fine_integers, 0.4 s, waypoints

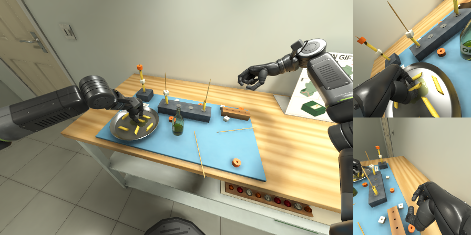R 594 -386 135, -20 51 -84, 93 38 1, 6, tips 18 32 107, 18 62 108, 6 44 74, -10 40 66, -21 39 60. L 555 95 30, -2 -4 -100, -90 44 0, 1, tips 15 -35 124, 16 -58 125, 7 -44 73, -9 -40 65, -21 -39 59. Base. Head -8 35. Camera 162 -14 408, 71 -11 -70, -14 -99 2
59396,-38629,13543,-14674,-21823,-4432,585,1776,3213,10664,1821,6230,10823,595,4366,7396,-973,4022,6623,-2095,3890,5983,55485,9537,3047,16481,-26373,340,82,1520,-3501,12422,1600,-5812,12511,653,-4355,7338,-947,-4029,6532,-2083,-3907,5885,0,0,0,-1382,6106

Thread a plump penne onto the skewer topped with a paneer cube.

59364,-38686,13521,-14676,-21821,-4429,622,1778,3220,10663,1819,6213,10813,592,4377,7419,-977,4027,6640,-2066,3892,5982,55489,9508,4848,16480,-26360,264,37,1528,-3690,12368,1603,-5684,12467,651,-4342,7225,-948,-4030,6381,-2058,-3907,5869,-7,3,6,-1379,6107
